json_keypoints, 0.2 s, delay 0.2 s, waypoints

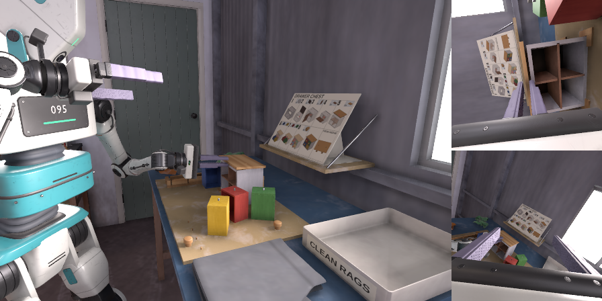R 400 8 460, 45 89 -7, 86 -42 28, 128. L 493 421 173, 80 59 -10, -8 -6 -99, 15. Base. Camera 767 -558 448, -26 94 -22, 96 26 0
{"right": {"points": [345.2, -98.3, 468.5, 335.7, 39.4, 439.4, 463.5, -22.7, 480.8]}, "left": {"points": [396.1, 350.2, 185.1, 491.0, 419.5, 155.5, 494.0, 421.6, 189.8]}, "base": [0.0, 0.0, 0.000]}

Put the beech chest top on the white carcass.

{"right": {"points": [345.2, -98.3, 468.6, 335.8, 39.3, 439.5, 463.6, -22.7, 480.9]}, "left": {"points": [396.3, 350.1, 182.1, 490.9, 419.4, 151.6, 494.1, 421.6, 185.7]}, "base": [0.0, 0.1, 0.000]}
